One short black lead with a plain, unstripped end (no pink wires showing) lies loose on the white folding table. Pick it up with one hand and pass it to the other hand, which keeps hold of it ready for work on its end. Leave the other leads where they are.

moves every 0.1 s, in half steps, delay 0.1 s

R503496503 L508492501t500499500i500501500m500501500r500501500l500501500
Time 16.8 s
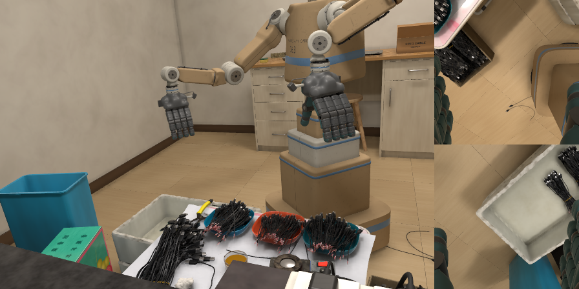C518 R440607665500600499534499406157t500404681i543593684m514593684r486593684l457593684e514552702 L576582530501600500467500594156t500597680i543407683m514407683r486407683l457407683e648474521

Rt500506500i500494500m500494500r500494500l500494500 L502490496498502501500t500494500i500506500m500506500r500506500l500506500e522552492
Rt500511500i500489500m500489500r500489500l500489500 L490486488495506504500t500488500i500512500m500512500r500512500l500512500e534614484
Rt500511500i500489500m500489500r500489500l500489500 L479484481493508504500t500488500i500512500m500512500r500512500l500512500e528638487
R501498502t500510499i500489500m500489500r500489500l500489500 L461480470490514503500t500490500i500511500m500511500r500511500l500511500
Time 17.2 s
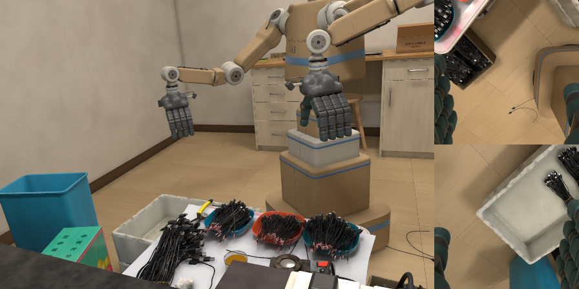C518 R440607665500600500534499406148t500411682i543585684m514585684r486585684l457585684e514552702 L574580529499600498470501595148t500589681i543415684m514415684r486415684l457415684e652483520

Rt500509499i500489500m500489500r500489500l500489500 L441476458487520506500t500490499i500511500m500511500r500511500l500511500
Rt500509499i500489499m500489499r500489499l500489499 L428474451484522509500t500490500i500511500m500511500r500511500l500511500
Rt500510499i500490499m500490499r500490499l500490499 L423474449482522507500t500490500i500511500m500511500r500511500l500511500
Rt500510500i500489500m500489500r500489500l500489500 L422472451482524507500t500490500i500511500m500511500r500511500l500511500
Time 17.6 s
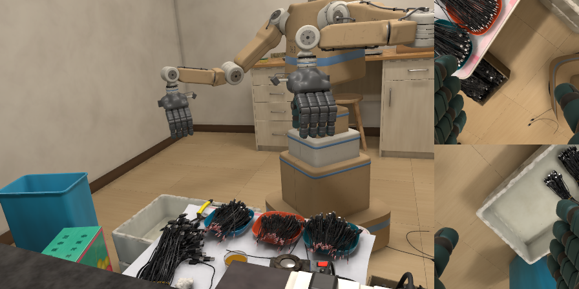C518 R440607665500600500534499406124t500422681i543571684m514571684r486571684l457571684e514552702 L560576518493599489483510598122t500577681i543429684m514429684r486429684l457429684e648512519

Rt500511500i500488500m500488500r500488500l500488500 L422472451482524507500t500490500i500511500m500511500r500511500l500511500
Rt500511500i500488500m500488500r500488500l500488500 L421472449483524504500t500490500i500511500m500511500r500511500l500511500
Rt500511500i500488500m500488500r500488500l500488500 L419474450483524504500t500490500i500511500m500511500r500511500l500511500
Rt500511500i500488500m500488500r500488500l500488500 L418474452483524501500t500490500i500511500m500511500r500511500l500511500
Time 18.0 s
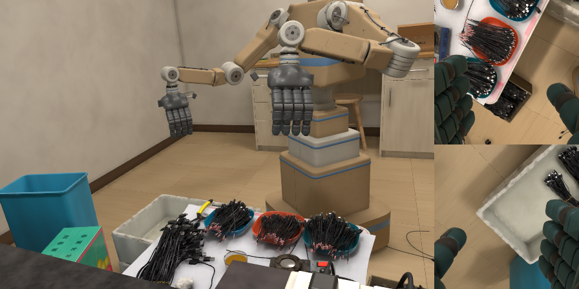C518 R440607665500600500534500406099t500433681i543558684m514558684r486558684l457558684e514552702 L542571507487597480501520598099t500567681i543442684m514442684r486442684l457442684e632531521

Rt500511500i500488500m500488500r500488500l500488500 L419472450484522500500t500490500i500511500m500511500r500511500l500511500
Rt500511500i500488500m500488500r500488500l500488500 L418470452486522499500t500490500i500512500m500512500r500512500l500512500
Rt500511500i500488500m500488500r500488500l500488500 L416472453485524497500t500490500i500512500m500512500r500512500l500512500
Rt500511500i500489500m500489500r500489500l500489500 L415472454486524496500t500489500i500512500m500512500r500512500l500512500
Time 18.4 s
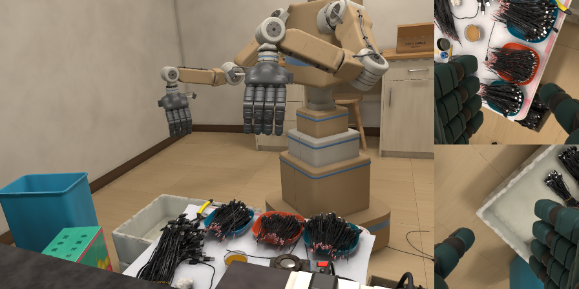C518 R440607665500600500534500406074t500444681i543544684m514544684r486544684l457544684e514552702 L523566495484595474518529594076t500557681i543455684m514455684r486455684l457455684e611538525

Rt500512500i500495500m500495500r500495500l500495500 L415470454486524496500t500489499i500513499m500513499r500513499l500513499
Rt500512500i500495500m500495500r500495500l500495500 L419470456486524496500t500489499i500513499m500513499r500513499l500513499
Rt500512500 L427474460488522495500t500488500i500513500m500513500r500513500l500513500
Rt500504499i500496499m500496499r500496499l500496499 L442478468489516496500t500488500i500510500m500510500r500510500l500510500
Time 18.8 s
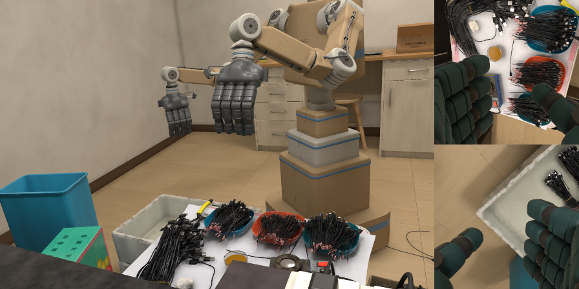C518 R440607665500600500534500406054t500456681i543535684m514535684r486535684l457535684e514552702 L505561485483594470536534587049t500546680i543470683m514470683r486470683l457470683e589535530

Rt500502500i500499500m500499500r500499500l500499500 L459482479490512498500t500488500i500505500m500505500r500505500l500505500
Rt500502499 L479488491t500488500i500503500m500503500r500503500l500503500
Rt500508499i500497500m500497500r500497500l500497500 Lt500487500
Rt500503500i500501500m500501500r500501500l500501500 L503494500t500498499
